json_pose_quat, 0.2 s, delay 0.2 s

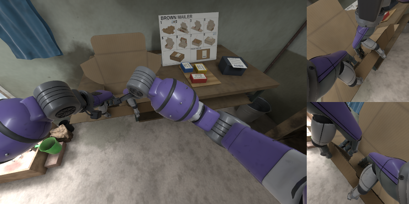R 528 11 840, -5 -2 -100, 94 34 -6, 93, tips 16 -5 124, 21 103 125, 4 103 125, -13 104 122. L 503 101 866, 7 -3 -100, -90 43 -7, 24, tips 15 -31 124, 21 -78 125, 4 -61 125, -12 -58 122. Base. Camera 180 -16 1246, 66 -13 -74, -19 -98 0
{"right": {"position": [0.528, 0.011, 0.840], "rotation": [0.015, -0.574, -0.818, 0.025], "gripper": 0.093, "thumb": [0.016, -0.005, 0.124], "index": [0.021, 0.103, 0.125], "middle": [0.004, 0.103, 0.125], "ring": [-0.013, 0.104, 0.122]}, "left": {"position": [0.503, 0.101, 0.866], "rotation": [0.022, -0.534, 0.845, -0.030], "gripper": 0.024, "thumb": [0.015, -0.031, 0.124], "index": [0.021, -0.078, 0.125], "middle": [0.004, -0.061, 0.125], "ring": [-0.012, -0.058, 0.122]}, "base": [0.000, 0.000, 0.000]}

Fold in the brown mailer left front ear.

{"right": {"position": [0.528, 0.010, 0.828], "rotation": [0.031, -0.573, -0.818, 0.044], "gripper": 0.095, "thumb": [0.015, -0.004, 0.124], "middle": [0.005, 0.107, 0.126]}, "left": {"position": [0.504, 0.101, 0.865], "rotation": [0.021, -0.533, 0.845, -0.029], "gripper": 0.016, "thumb": [0.015, -0.037, 0.124], "middle": [0.004, -0.057, 0.125], "ring": [-0.012, -0.052, 0.122]}}
